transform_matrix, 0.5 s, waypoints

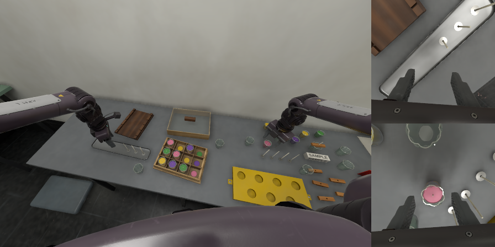R 440 -537 920, 0 0 -100, -95 -32 0, 58. L 544 310 970, 0 0 -100, -95 -31 0, 58. Base. Head -9 52. Camera 131 -13 1567, 61 -9 -79, -15 -99 0
right matrix: 0.316 -0.949 0.003 0.440 -0.949 -0.316 -0.001 -0.537 0.002 -0.003 -1.000 0.920; gripper: 0.058
left matrix: 0.313 -0.950 -0.002 0.544 -0.950 -0.313 -0.003 0.310 0.002 0.003 -1.000 0.970; gripper: 0.058
base: 0.000 0.000 0.000
head: -0.153 0.901

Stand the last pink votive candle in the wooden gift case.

right matrix: 0.322 -0.947 -0.003 0.440 -0.947 -0.322 -0.002 -0.537 0.001 0.004 -1.000 0.897
left matrix: 0.312 -0.950 -0.003 0.545 -0.950 -0.312 0.004 0.310 -0.005 0.001 -1.000 0.970
head: -0.151 0.900
